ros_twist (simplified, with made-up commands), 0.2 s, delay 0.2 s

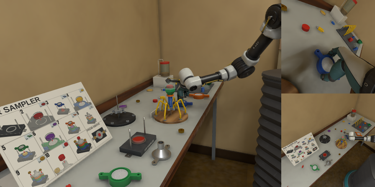R 305 -586 19, 0 0 -100, -24 -97 0, 69, tips 15 6 125, 24 90 126, 6 90 125, -10 40 60, -21 40 54. Base. Camera 794 597 461, -18 -94 -28, -98 21 -7

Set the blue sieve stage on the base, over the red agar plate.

twist: {linear: {x: 0.001, y: -0.004, z: 0.061}, angular: {x: 0.00, y: 0.00, z: 0.00}}
gripper: {position: 0.054}
thumb: {thumb_x: 0.000, thumb_y: 0.000, thumb_z: 0.000}
index: {index_x: 0.000, index_y: 0.000, index_z: 0.000}
middle: {middle_x: 0.000, middle_y: 0.000, middle_z: 0.000}
ring: {ring_x: 0.001, ring_y: 0.003, ring_z: -0.007}
little: {little_x: -0.002, little_y: 0.006, little_z: -0.008}
cmd_vel: {linear: {x: 0.000, y: 0.000}, angular: {z: 0.00}}
